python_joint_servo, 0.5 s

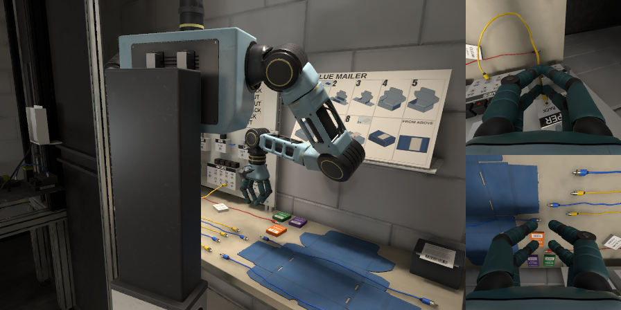R joints 19 35 -60 121 34 -97 -7, 301 -102 157, 0 0 -100, 30 96 0, 15, tips 19 -16 131, 19 15 131, -19 16 131, -19 -15 131. L joints 37 26 -21 82 21 -100 -103, 575 328 264, 21 19 -96, 39 88 26, 0, tips 18 4 132, 19 -6 133, -19 -8 132, -19 5 132. Torso joints 935. Base. Camera -613 -401 520, 90 38 -21, 40 -92 2
right.servo_j([0.325, 0.617, -1.048, 2.111, 0.587, -1.694, -0.126])
right.gripper.move(0.015)
right.move_thumb(0.019, -0.016, 0.131)
right.move_index(0.019, 0.015, 0.131)
right.move_middle(-0.019, 0.016, 0.131)
right.move_ring(-0.019, -0.015, 0.131)
left.servo_j([0.638, 0.461, -0.366, 1.440, 0.366, -1.750, -1.792])
left.gripper.move(0.000)
left.move_thumb(0.018, 0.004, 0.132)
left.move_index(0.019, -0.006, 0.133)
left.move_middle(-0.019, -0.008, 0.132)
left.move_ring(-0.019, 0.005, 0.132)
torso.move(0.935)
base.move(0.000, 0.000, 0.000)

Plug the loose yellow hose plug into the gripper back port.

right.move_thumb(0.019, -0.015, 0.132)
right.move_ring(-0.019, -0.016, 0.131)
left.servo_j([0.690, 0.429, -0.389, 1.340, 0.351, -1.707, -1.804])
left.move_thumb(0.018, -0.015, 0.122)
left.move_index(0.019, 0.023, 0.115)
left.move_middle(-0.019, 0.020, 0.116)
left.move_ring(-0.019, -0.022, 0.116)
